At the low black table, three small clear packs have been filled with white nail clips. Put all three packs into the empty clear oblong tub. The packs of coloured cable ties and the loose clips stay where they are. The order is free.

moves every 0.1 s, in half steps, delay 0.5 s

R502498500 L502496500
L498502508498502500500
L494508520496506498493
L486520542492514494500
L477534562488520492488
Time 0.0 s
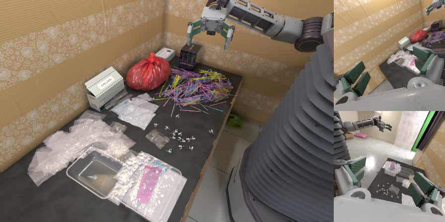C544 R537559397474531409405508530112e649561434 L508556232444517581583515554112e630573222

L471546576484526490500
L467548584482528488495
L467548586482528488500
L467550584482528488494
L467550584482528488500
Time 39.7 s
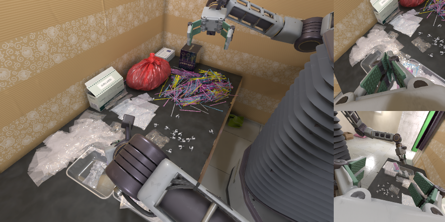C544 R537559397474531409405508530112e649561434 L475607321469573561589500545000e577568230

hold
hold
hold
hold
hold
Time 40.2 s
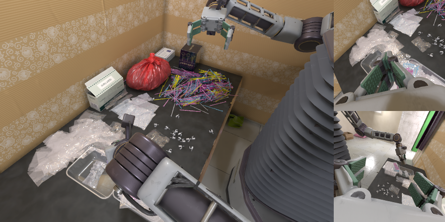C544 R537559397474531409405508530112e649561434 L475607321469573560589500545000e577568230

hold
hold
hold
hold
hold
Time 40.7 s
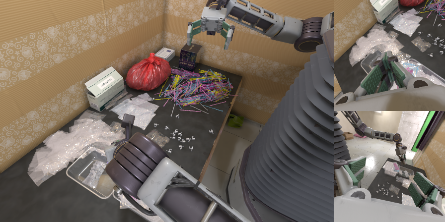C544 R537559397474531409405508530112e649561434 L475607321469573560589500545000e577568230

hold
hold
hold
hold
hold
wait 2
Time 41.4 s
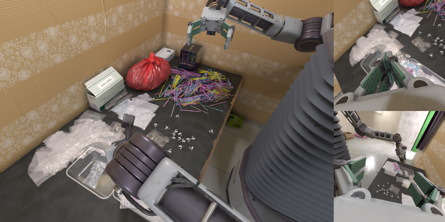C544 R537559397474531409405508530112e649561434 L475607321469573560589500545000e577568230

hold
hold
hold
hold
hold
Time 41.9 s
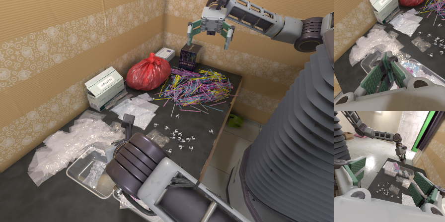C544 R537559397474531409405508530112e649561434 L475607321469573560589500545000e577568230

hold
hold
hold
R498506488500502500496 L504500500502500502500
R492514476502504500484 L510504500
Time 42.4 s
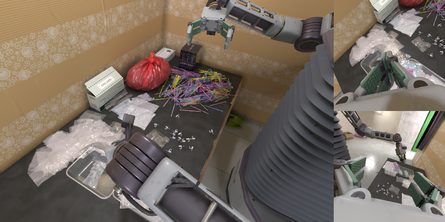C544 R537559397474531409405508530112e649561434 L475607321469573560589500545000e577568230

R494512480502504500500
hold
hold
hold
hold
